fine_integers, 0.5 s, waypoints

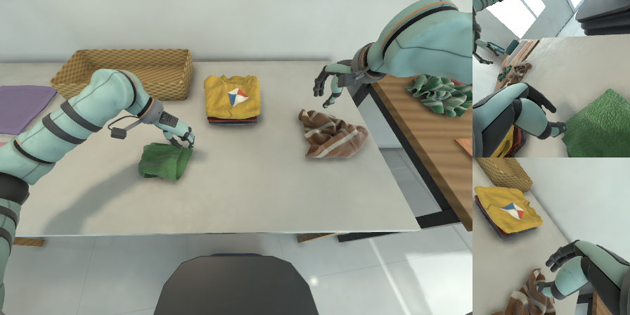R 552 -219 173, 0 0 -100, 98 19 0, 29, tips 13 19 104, 18 61 105, 3 60 105. L 488 152 55, 0 1 -100, 8 100 1, 12, tips 13 -22 105, 13 -56 106, 6 -36 62. Base. Head 0 45. Camera 200 0 467, 51 0 -86, 0 -100 0
55221,-21923,17263,19923,24270,33,2948,1272,1853,10419,1770,6077,10481,343,6045,10501,48801,15201,5524,1218,31368,81,1170,1299,-2195,10477,1298,-5630,10552,562,-3621,6188,0,0,0,-9,7799

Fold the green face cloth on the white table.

55228,-21909,17261,19951,24250,36,2960,1257,1853,10414,1767,6083,10478,347,6051,10497,49006,15027,2252,1207,31354,79,1091,1287,-2205,10473,1293,-5587,10551,557,-3607,6180,12,1,0,9,7791
